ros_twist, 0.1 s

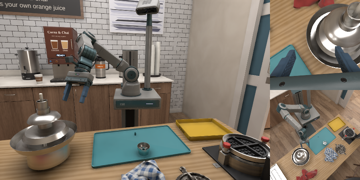R 552 -270 1055, 51 -20 -84, -37 -93 0, 77. Camera 1165 -52 1254, -97 7 -25, 7 100 1

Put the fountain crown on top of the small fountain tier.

twist: {linear: {x: 0.006, y: 0.212, z: -0.124}, angular: {x: 0.03, y: 0.02, z: 0.20}}
gripper: {position: 0.080}
